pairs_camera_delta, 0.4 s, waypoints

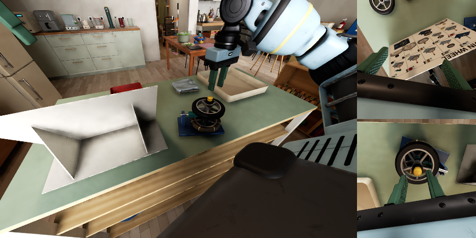R 136 -123 431, 0 74 67, -80 40 -44, 38. L -347 -166 235, 7 51 86, 97 16 -18, 110. Base. Camera 430, 0 -73 -68

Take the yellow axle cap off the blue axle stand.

R: position x=-7 y=-7 z=+3 rotation rx=+0.4 ry=-0.1 rz=+0.1 grip=+1 | L: position x=+0 y=+0 z=-1 | base forward=+0 left=+0 turn_left=+0.0
